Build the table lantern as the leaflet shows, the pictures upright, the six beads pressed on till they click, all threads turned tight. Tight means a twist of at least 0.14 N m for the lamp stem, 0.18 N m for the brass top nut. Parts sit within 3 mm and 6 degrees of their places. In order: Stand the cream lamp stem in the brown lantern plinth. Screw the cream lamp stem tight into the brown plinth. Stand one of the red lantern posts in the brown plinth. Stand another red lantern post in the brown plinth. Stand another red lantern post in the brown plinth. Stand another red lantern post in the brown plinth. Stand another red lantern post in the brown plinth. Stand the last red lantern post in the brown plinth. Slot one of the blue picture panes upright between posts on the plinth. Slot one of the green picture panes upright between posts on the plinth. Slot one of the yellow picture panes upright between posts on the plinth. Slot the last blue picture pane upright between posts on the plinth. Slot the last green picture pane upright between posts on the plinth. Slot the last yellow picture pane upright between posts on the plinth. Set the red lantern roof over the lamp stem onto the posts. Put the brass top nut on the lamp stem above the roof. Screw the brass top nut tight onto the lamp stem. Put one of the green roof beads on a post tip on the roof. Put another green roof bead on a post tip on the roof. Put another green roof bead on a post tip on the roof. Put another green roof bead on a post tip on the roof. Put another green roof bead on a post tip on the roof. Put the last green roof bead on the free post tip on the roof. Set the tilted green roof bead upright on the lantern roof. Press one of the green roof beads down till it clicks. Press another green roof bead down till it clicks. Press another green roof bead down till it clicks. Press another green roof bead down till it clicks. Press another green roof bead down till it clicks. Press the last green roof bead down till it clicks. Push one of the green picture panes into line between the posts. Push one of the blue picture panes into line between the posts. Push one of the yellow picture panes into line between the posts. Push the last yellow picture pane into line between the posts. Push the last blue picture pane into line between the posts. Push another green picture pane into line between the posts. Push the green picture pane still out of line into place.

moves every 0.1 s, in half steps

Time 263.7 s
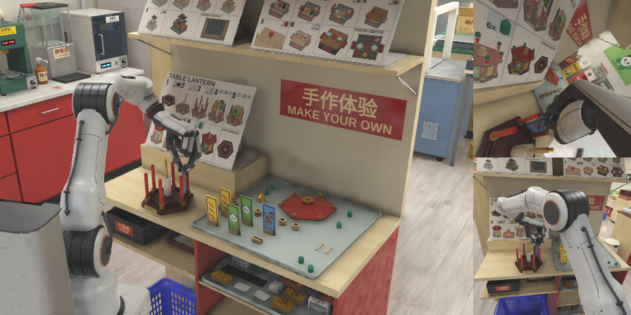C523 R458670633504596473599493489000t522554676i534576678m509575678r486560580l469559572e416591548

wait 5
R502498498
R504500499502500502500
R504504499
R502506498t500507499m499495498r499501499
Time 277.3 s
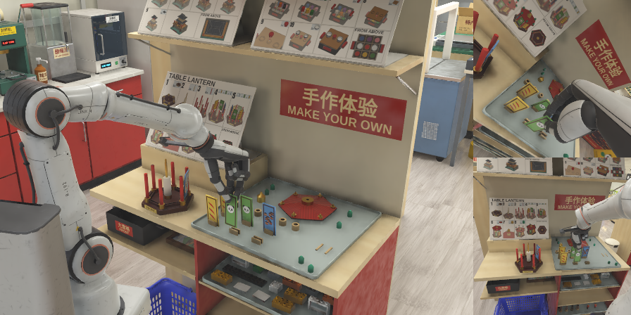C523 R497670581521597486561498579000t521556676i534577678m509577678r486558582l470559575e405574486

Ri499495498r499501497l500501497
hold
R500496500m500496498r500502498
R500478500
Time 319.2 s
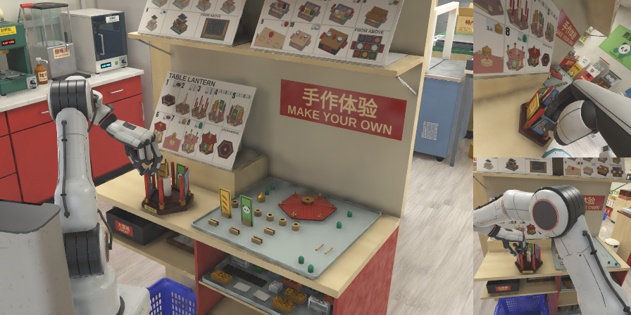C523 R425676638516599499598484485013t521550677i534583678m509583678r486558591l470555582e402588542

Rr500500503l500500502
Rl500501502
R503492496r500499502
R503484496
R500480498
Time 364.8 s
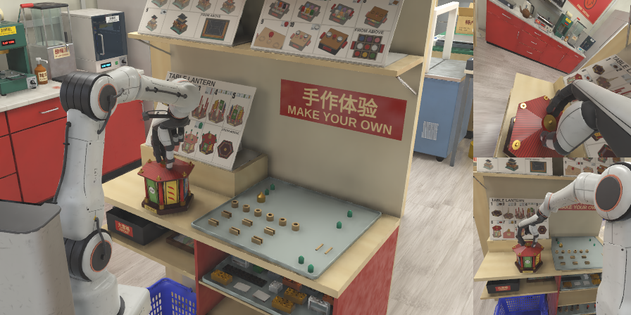C523 R442666635499600500456499590047t521531676i534599678m509600678r486559585l470555577e422576516

Rl500501506
Ri500501500r500501505l500501505
Rt500501500r500500503l500501504
Rl501500502
Rr500499502
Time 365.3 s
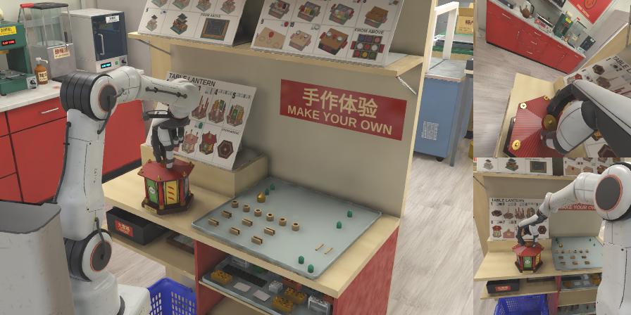C523 R442666635499600500456499590046t521533676i534600678m509600678r486558593l470556584e422576516

R500496498
R498488498
R498476498
R498460498
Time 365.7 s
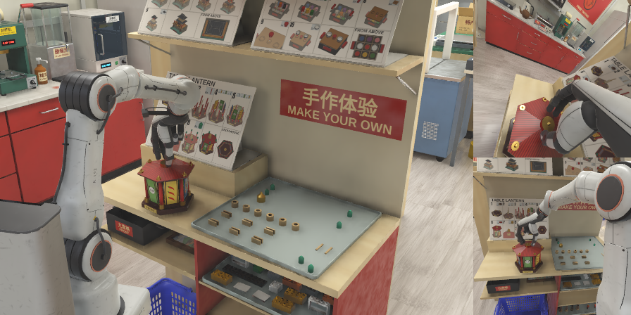C523 R442662635499600500456499590046t521533676i534600678m509600678r486557594l470556584e422576515

R499452496
R500458498
R500474498
R500486498
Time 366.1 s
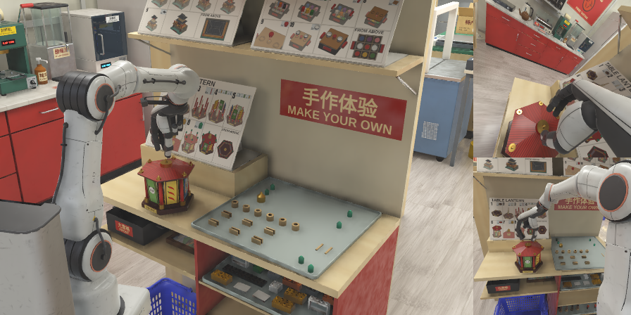C523 R442655635499600500456499590046t521533676i534600678m509600678r486557594l470556584e421576514

R500492498
hold
hold
hold
Rt500498500i499503501m500499499
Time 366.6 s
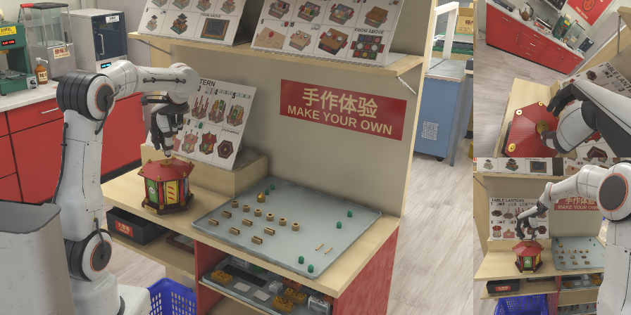C523 R442654635499600500456499590046t521533676i534600678m509600678r486557594l470556584e421576514

Rt500487502i498516503m499484489
Rt500474503i495528503m498466464
Rt501462500i491537499m499466448
Rt501471498i492530496m500485451
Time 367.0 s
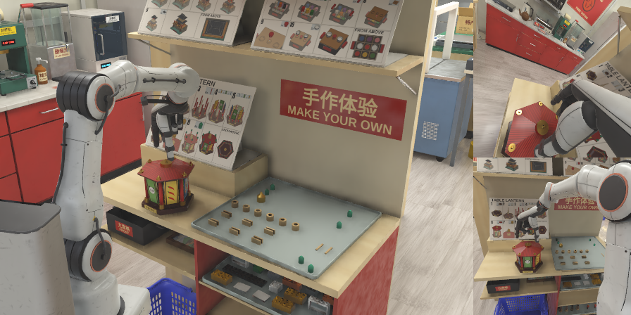C523 R442654635499600500456499590082t521498679i526638680m507562629r486557594l470556584e421576514

Rt500480496i497516496m501497473
Ri497506498m501500485
Rm501499492
Rt500501500
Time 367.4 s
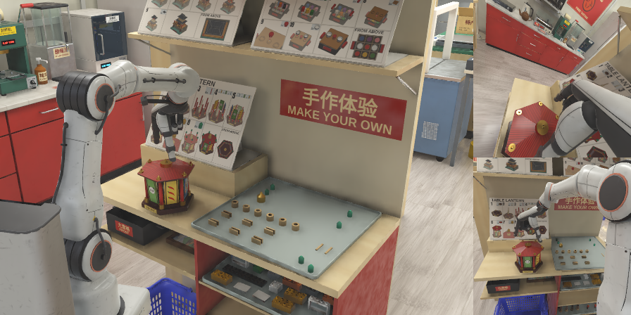C523 R442654635499600500456499590099t521485675i522648676m509562606r486557594l470556584e421576514

Rt500507501i499495501
Rt500512501i499489502
Rt500514500i500489501
Rt500505500i500489500
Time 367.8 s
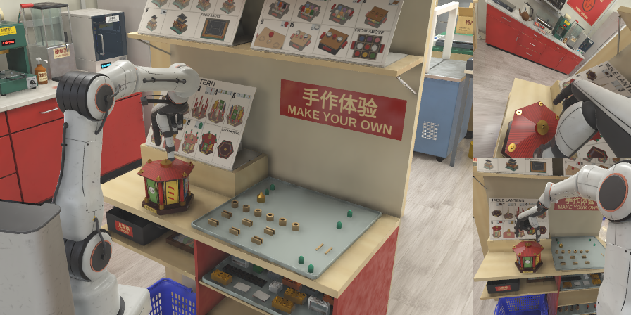C523 R442654635499600500456499590078t522500676i521635678m509562606r486557594l470556584e421576514

Rt500504500i500496500
Rt500503500
Rt500508501i500497501m500500498r500500499l500500499
Rt500501500i500498500m500501500r500499500l500500501
Rt500502500i500498500m500500499l501500500
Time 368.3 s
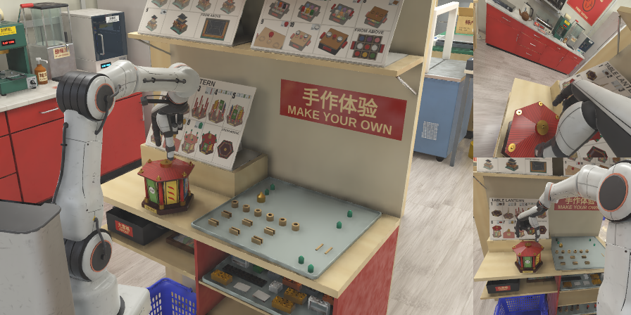C523 R442654635499600500456499590071t522504677i521630678m509562605r486557593l469556584e421576514

Rt500505500i500495500m500500497r500500497l501500498
Rt500499500i500501500m500500501r500501500l501500500
R505490497t500503500i500497500m500500502r500500501l500500501
R513476494t500508500i500492500r500500502
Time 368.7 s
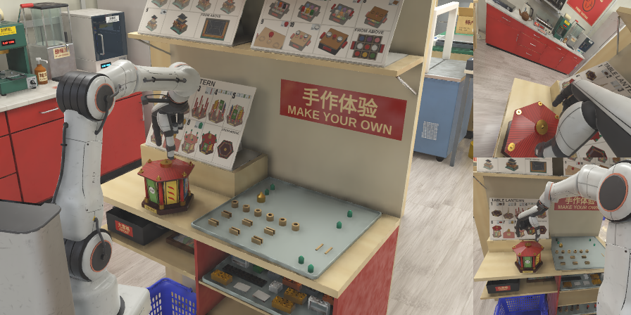C523 R443653635499600500456499590066t522508677i521627679m509562605r486557593l470556584e421576514

R537480487500498500500t500510500i500490500
R565502480500494500500t500510500i500491500
R586522475500494500500t500509500i500490500
R595528471500494502500t500509500i500490500
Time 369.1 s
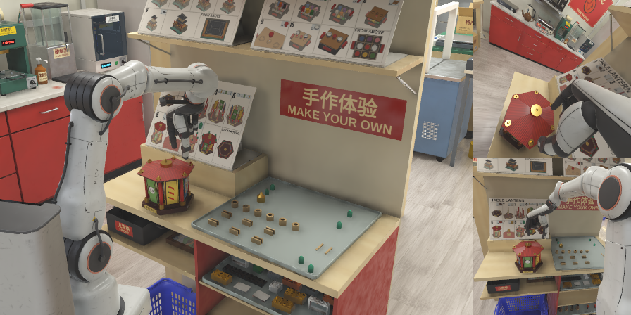C523 R458654630499600501453499588046t522521677i521613679m509562606r486557594l470556584e425577515

R599528472498492500500t500509500i500489500
R600528478498492500500t500509500i500488500
R603530485498494500500t500509500i500493500
R603532493500494498500t500503500i500495500
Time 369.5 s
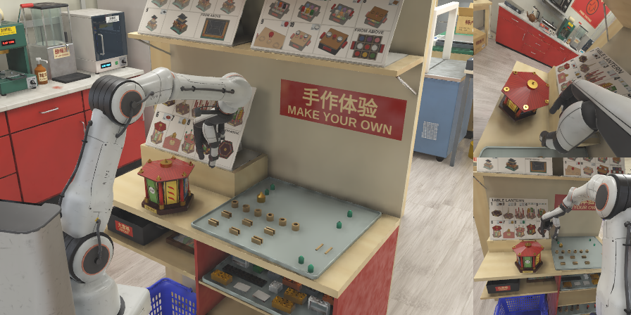C523 R480661627499600500448499585029t522532677i522601679m509562605r486557594l470556584e435581522

R603530503500492498500i500496499
R600528511498494498500t500504499i500493499m500500498r500500498l500500499
R600530521498494498500t500502500i500499500m500501500r499500500l501500500
R597530526500494498500m500500501r500500501
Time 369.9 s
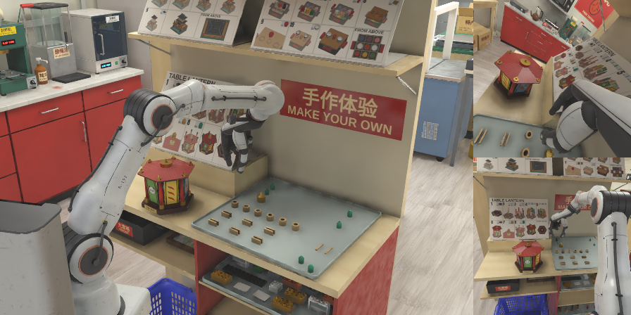C523 R503667630499600500443500582025t522534677i522598678m509562605r486557593l470556584e451592533

R594538530500494498500i499502500r500500501l500500501
R588546529500494498500
R569564523500494498500
R548578515
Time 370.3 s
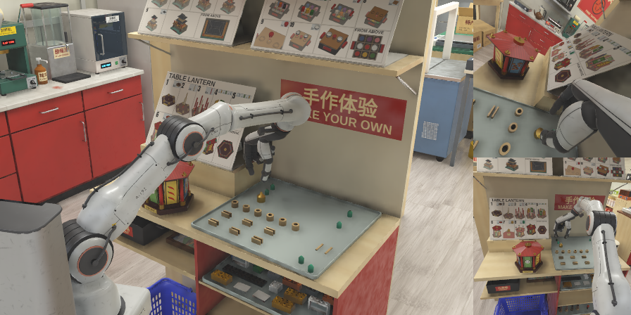C523 R520680636499600499439500580026t522533677i521599678m509562606r486557594l469556585e467612544

R525572509
R507550503503500496500
R498528502
R498510500
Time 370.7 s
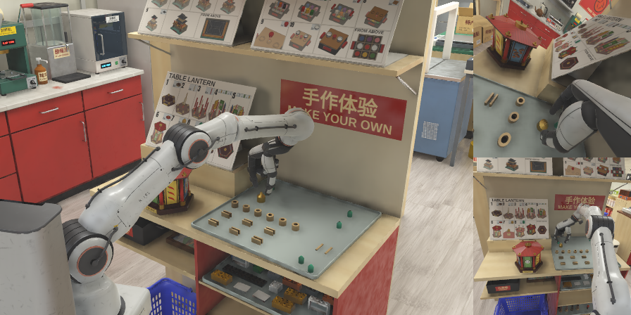C523 R523690636500600500439500579026t522533677i521599678m509562606r486557594l469556585e470618545

R498502500
hold
hold
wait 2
R496498499
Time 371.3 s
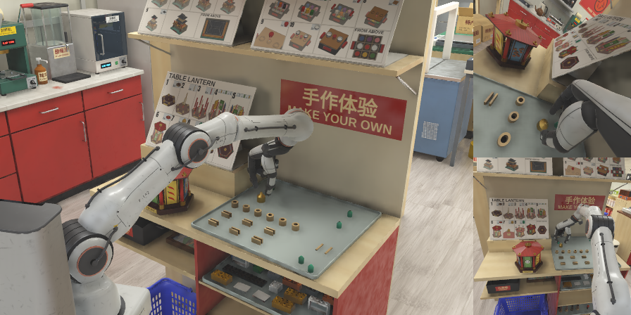C523 R523691637500600500439500580026t522533677i521599678m509562606r486557594l469556585e470617545

R494496501
hold
hold
hold
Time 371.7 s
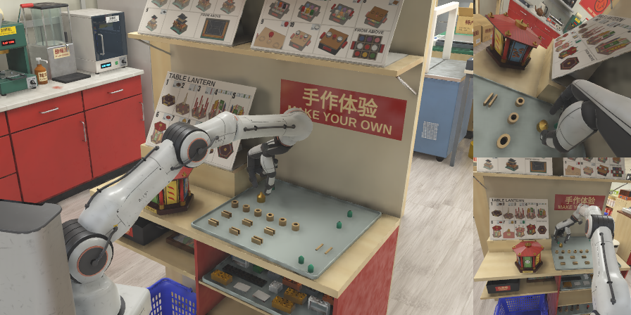C523 R523690637500600500439500579026t522533677i521599678m509562606r486557594l469556585e470617545

R498514498
R496528499
R498534500
R498528500
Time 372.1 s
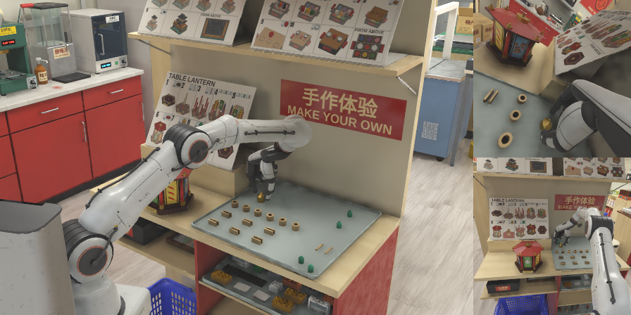C523 R522697637500600500439500579026t522533677i521599678m509562606r486557594l469556585e470618546

R498516498
hold
hold
Rt500504500i500497500
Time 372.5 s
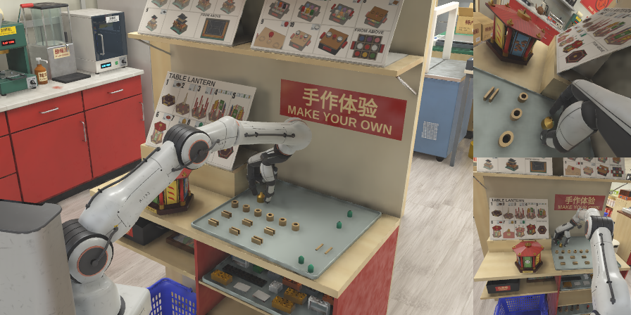C523 R522698637500600500439500579026t522534677i521599678m509562606r486557594l469556585e470618546

Rt500507500i500495500
Ri500495500
Rt500505500i500494500
Rt500505500i500494500
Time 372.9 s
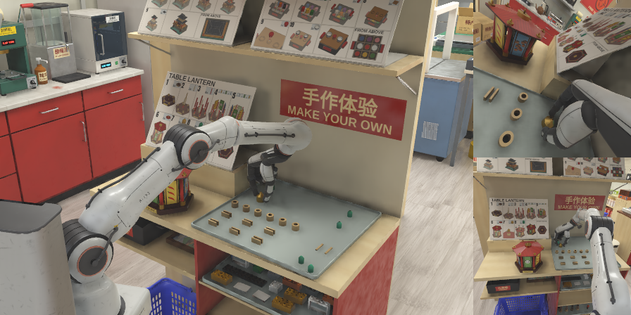C523 R522698637500600500439500580015t522541677i522592678m509562606r486557594l469556585e470618546

Rt499505500i500494500
Rt499501500i500497500
Rt500506498i501494498m500500499r500500499l501500499
Rt501512496i502489496m500500495r500500496l501500496
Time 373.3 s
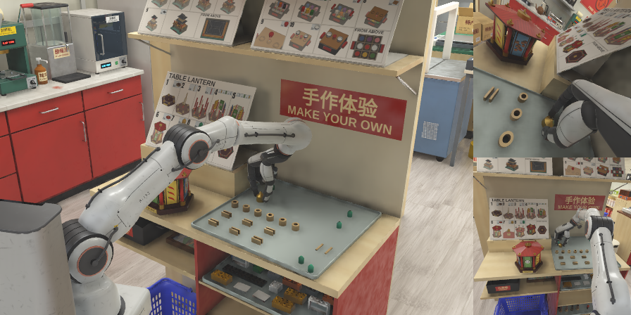C523 R522698637500600500439500580012t521542677i522589678m509562605r486557593l470556584e470618546

Rt502517495i502485495
R498496500m500500495r500500496l501501496
R498484500t501515496m500500495r500500496l501501496
R498472498r500501496
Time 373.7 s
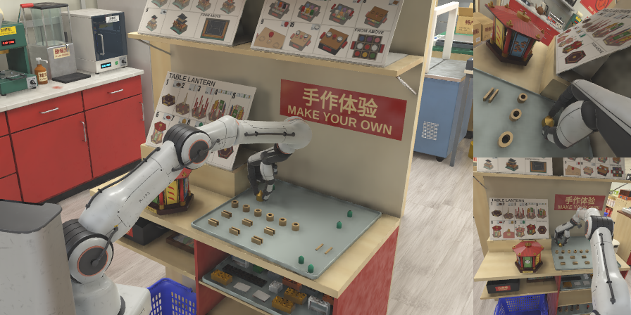C523 R522696637500600500439500579011t522543676i522589678m509562598r486557587l470557579e470618546

R498468498m500500496r500501496l500501497
R498472498m500500496r500501496l500501497
R498482500
Rm500500496r500501497l500501497
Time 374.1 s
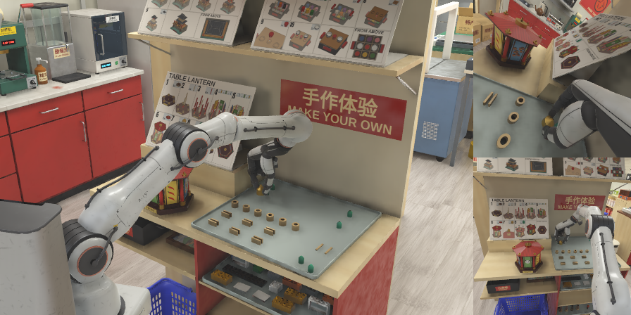C523 R522692637500600500439500580011t522543676i522589678m509562593r486558583l470558575e470617545

hold
Rm500501497r499502498l500501498
R498494498
R496476497
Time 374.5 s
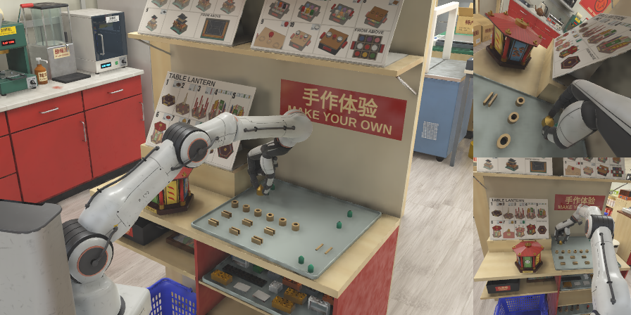C523 R522691637500600500439500579012t522543676i522589678m509563590r486559581l469559573e470617546

R493456497500498500500m500501499r500502498
R473434491500492500500
R452424485500486500500
R427434476500478500500
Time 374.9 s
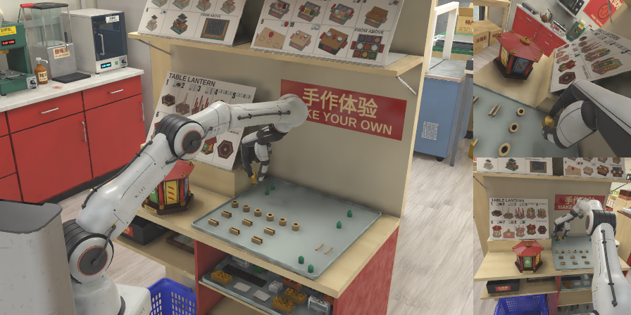C523 R515677635501600501433500574012t522543676i522589678m509564589r486561579l469559572e466611544

R410452469500472502500
R400462467498470502500
R398464469498468502500
R395466476497468504500
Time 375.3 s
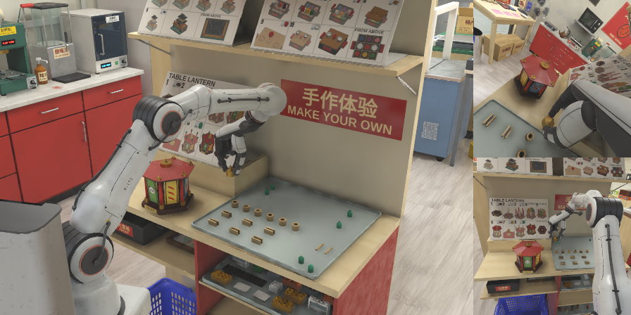C523 R494669628501600501418500557012t522543676i522589678m509564589r486561579l469559572e455597539

R395468484497466504500
R393466494497466504500
R394466502498468502500
R392466512498468502500
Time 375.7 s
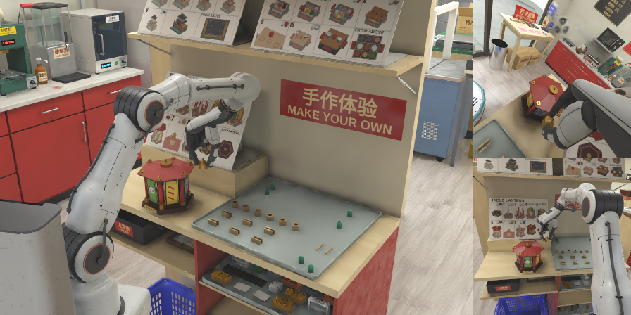C523 R471662628501600501406501535012t522543676i522589678m509564589r486561579l469559572e444591537

R395468519497468504500
R398468524497468504500
R401470526499470504500
R416474523500474502500
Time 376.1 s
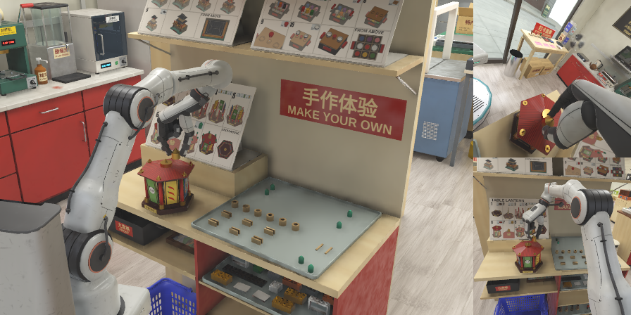C523 R449656633500600500401500512012t522543676i522589678m509564589r486561579l469559572e437591542

R436482516500480502500
R464496509500488502500
R486508501
R496510497
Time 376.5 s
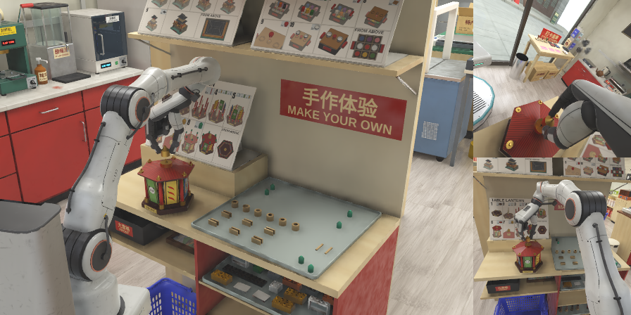C523 R442656635500600500400500504012t522543676i522589678m509564589r486561579l469559572e434592545

R498504498
hold
hold
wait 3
R503500496
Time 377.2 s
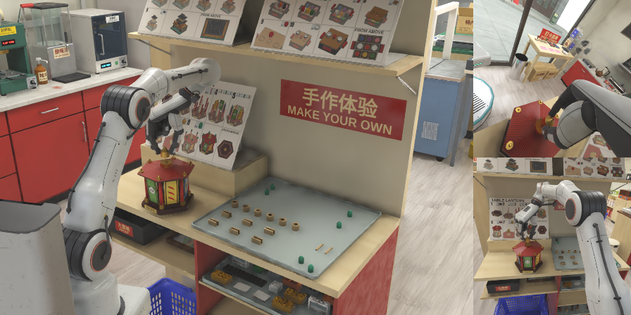C523 R442656635500600500400500505012t522543676i522589678m509564589r486561579l469559572e435592545

hold
hold
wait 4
R498500498
R499504496
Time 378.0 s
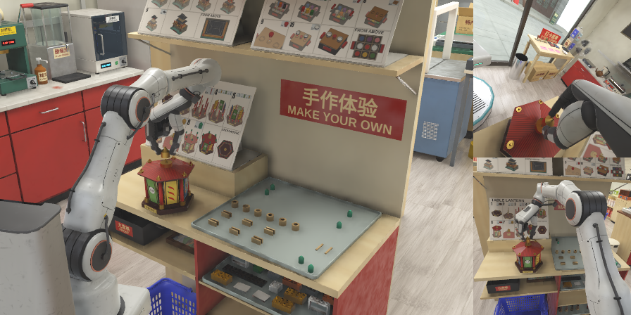C523 R442656635500600500400500505012t522543676i522589678m509564589r486561579l469559572e435592545

R499506496
R501506496
R500506498
R500506498
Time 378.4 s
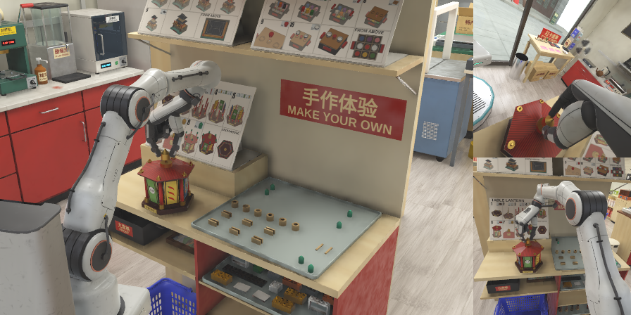C523 R442658635500600500400500505012t522543676i522589678m509564589r486561579l469559572e435592545

R498506498
R500506498
R500506498
R500508498
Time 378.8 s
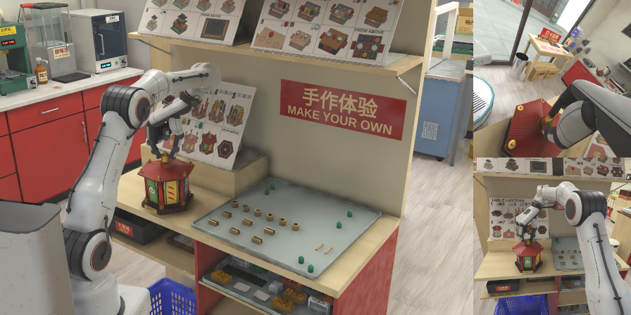C523 R442660635500600500400500505012t522543676i522589678m509564589r486561579l469559572e435592545

R498506498
R500498498
hold
hold
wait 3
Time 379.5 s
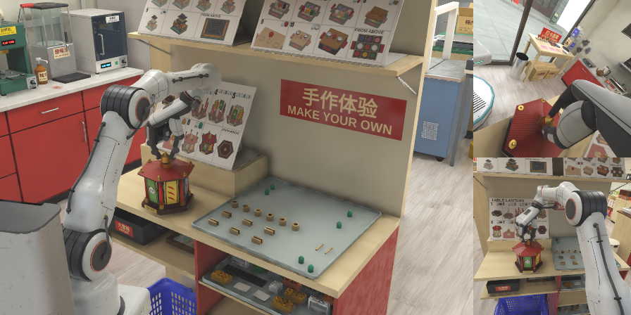C523 R442660635500600500400500505012t522544676i522589678m509564589r486561579l469559572e435592545

R498498498500514500500
R498498498500530500500
R500498498502546500500
R500500498502556500500
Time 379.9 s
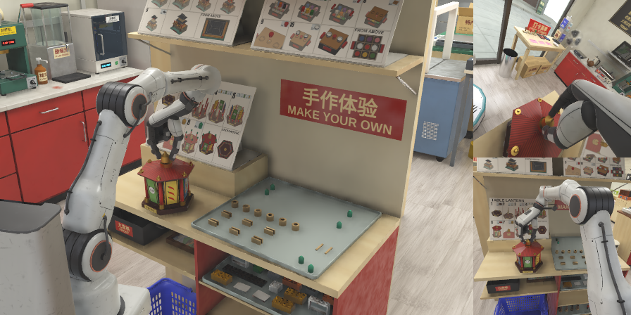C523 R442660635499600499403500526012t522544676i522589678m509564589r486561579l469559572e433588539

R499500496502560500500
R498498498502562498500
R498500498502564498500
R497500495502562498500
